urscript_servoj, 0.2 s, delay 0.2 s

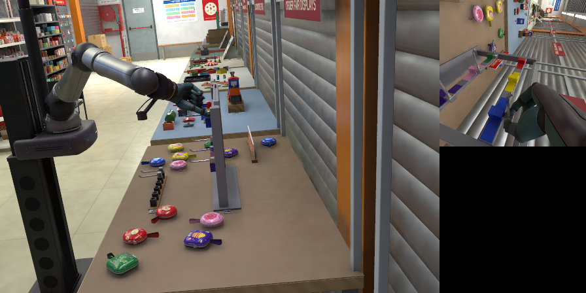R joints 46 57 -4 43 -114 -88 12, 649 -361 308, 82 1 -57, -1 100 -1, 5, tips 15 32 124, 16 58 126, 7 45 62, -10 43 56, -22 42 51. Torso joints 674. Base. Camera 702 -1714 617, -1 95 -30, 100 -1 -9
servoj([0.8094, 0.9959, -0.0769, 0.7470, -1.9822, -1.5293, 0.2182])
rq_move(243)
set_thumb([0.015, 0.032, 0.124])
set_index([0.016, 0.058, 0.126])
set_middle([0.007, 0.045, 0.062])
set_ring([-0.010, 0.043, 0.056])
set_little([-0.022, 0.042, 0.051])
set_torso([0.674])
set_base([0.000, 0.000, 0.0000])

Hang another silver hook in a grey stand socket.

servoj([0.8254, 0.9955, -0.0342, 0.7582, -2.0159, -1.5122, 0.2133])
rq_move(229)
set_thumb([0.015, 0.028, 0.124])
set_index([0.015, 0.062, 0.126])
set_ring([-0.010, 0.043, 0.055])
set_little([-0.022, 0.042, 0.050])
set_base([0.000, 0.000, -0.0001])
